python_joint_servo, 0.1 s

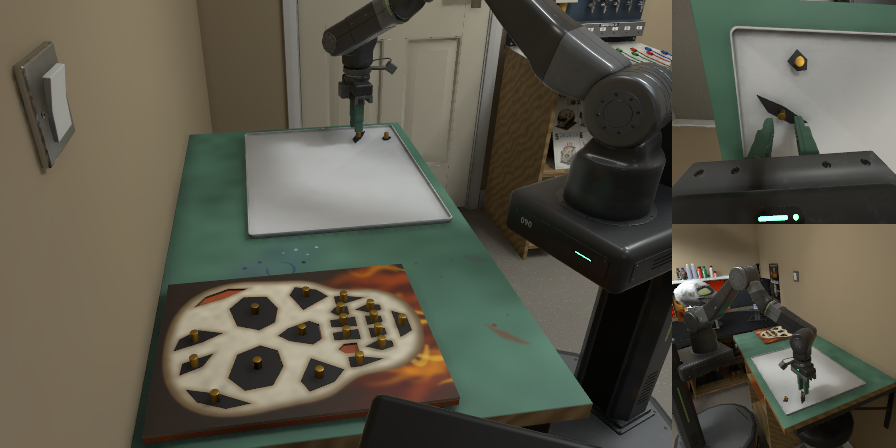R joints 73 66 54 0 60 -60, 192 -651 42, 0 0 -100, 22 97 0, 27. Torso joints 465. Base. Camera 911 547 571, -41 -75 -51, -88 48 0
arm.servo_j([1.272, 1.144, 0.945, 0.002, 1.052, -1.048])
arm.gripper.move(0.027)
torso.move(0.465)
base.move(0.000, 0.000, 0.000)

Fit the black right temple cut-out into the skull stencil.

arm.servo_j([1.277, 1.165, 0.940, 0.002, 1.036, -1.052])
